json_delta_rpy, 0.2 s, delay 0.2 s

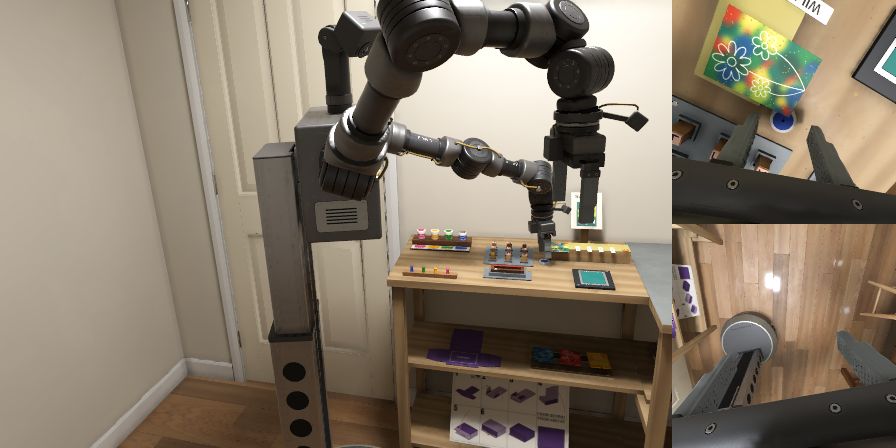R 440 -457 1334, 0 0 -100, 0 -100 0, 110. L 685 392 895, 10 0 -99, -1 -100 0, 53. Base. Camera 117 -1307 1611, -7 94 -32, 100 5 -8

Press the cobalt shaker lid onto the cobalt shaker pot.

{"left": {"position": {"x": -0.5, "y": -0.2, "z": -11.2}}}
